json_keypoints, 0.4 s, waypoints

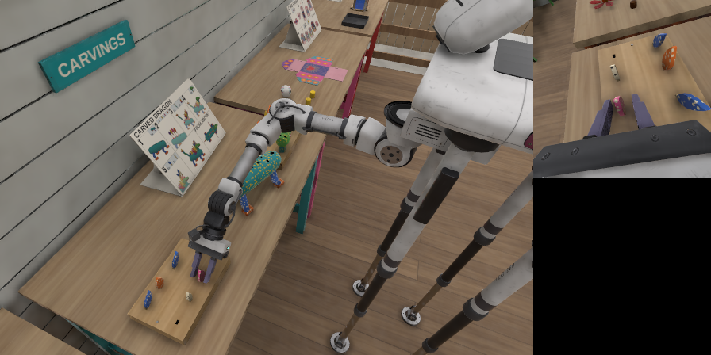R 592 522 67, -9 70 -71, 99 13 0, 34. Base. Camera 217 802 933, 34 -60 -72, -86 -51 2
{"arm": {"points": [603.1, 438.5, 152.6, 565.3, 518.9, 67.4, 618.9, 526.0, 67.5]}, "base": [0.0, 0.0, 0.000]}

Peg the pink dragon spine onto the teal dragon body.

{"arm": {"points": [600.7, 437.4, 152.6, 580.4, 520.2, 67.5, 600.3, 522.6, 67.5]}, "base": [0.2, 0.0, 0.000]}
